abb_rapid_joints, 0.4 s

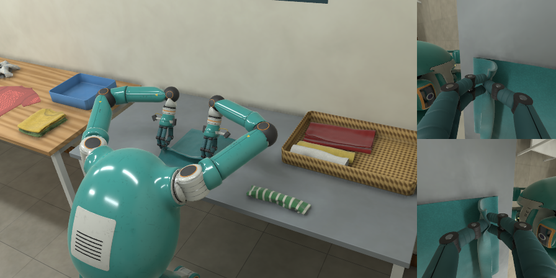R joints 123 60 -76 103 128 -99 -107, 394 -108 77, -48 1 -88, -88 0 48, 0, tips 0 -6 143, 12 8 146, -12 8 146. L joints 124 63 -79 104 -51 99 71, 395 123 76, -48 -1 -88, 88 0 -48, 0, tips 0 5 143, 12 -8 145, -12 -8 146. Torso joints 332. Base. Camera -798 -915 1153, 69 46 -56, 50 -86 -10
T_ROB_R: MoveAbsJ [122.6,60.0,-76.4,103.1,128.3,-99.4,-106.8], vmax, fine, tool0;
T_ROB_R: g_MoveTo 0.0;
T_ROB_R: Set_thumb [0.0,-6.1,142.9];
T_ROB_R: Set_index [11.5,7.9,145.6];
T_ROB_R: Set_middle [-11.5,7.8,145.7];
T_ROB_L: MoveAbsJ [124.1,62.8,-79.3,104.0,-50.9,98.5,70.5], vmax, fine, tool0;
T_ROB_L: g_MoveTo 0.0;
T_ROB_L: Set_thumb [0.0,4.6,142.5];
T_ROB_L: Set_index [11.5,-7.6,145.1];
T_ROB_L: Set_middle [-11.5,-7.9,145.7];
Set_torso [332.1];
Set_base [0.0,0.0,0.0];

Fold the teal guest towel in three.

T_ROB_R: MoveAbsJ [119.5,56.6,-77.4,95.2,127.1,-101.5,-111.8], vmax, fine, tool0;
T_ROB_R: Set_thumb [0.0,11.3,132.4];
T_ROB_R: Set_index [11.5,-8.9,137.4];
T_ROB_R: Set_middle [-11.5,-8.9,137.5];
T_ROB_L: MoveAbsJ [121.2,59.1,-80.8,96.2,-52.0,100.5,65.8], vmax, fine, tool0;
T_ROB_L: Set_thumb [0.0,-11.9,132.7];
T_ROB_L: Set_index [11.5,7.4,137.3];
T_ROB_L: Set_middle [-11.5,9.1,137.4];
Set_base [0.2,0.0,0.0];
